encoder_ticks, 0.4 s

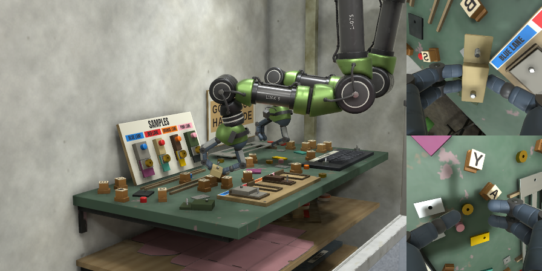R joints -8 2 96 12 -112 17, 493 -137 79, 39 8 -92, 91 -15 38, 34, tips 0 -26 130, 12 25 130, -12 25 131. L joints 24 -12 110 6 -113 9, 389 346 80, 38 17 -91, -77 -50 -41, 26, tips 0 22 129, 12 -21 130, -12 -21 130. Torso joints 816. Base. Camera -512 1664 435, 57 -80 -16, -81 -58 -1
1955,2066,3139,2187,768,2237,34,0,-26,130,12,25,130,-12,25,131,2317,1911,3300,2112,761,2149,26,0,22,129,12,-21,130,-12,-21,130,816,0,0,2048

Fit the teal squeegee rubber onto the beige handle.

2061,2111,3086,1885,784,1782,34,0,-26,129,12,25,130,-12,25,131,2094,1888,3319,1874,769,1772,11,0,17,126,12,-18,129,-12,-17,129,816,0,0,2048
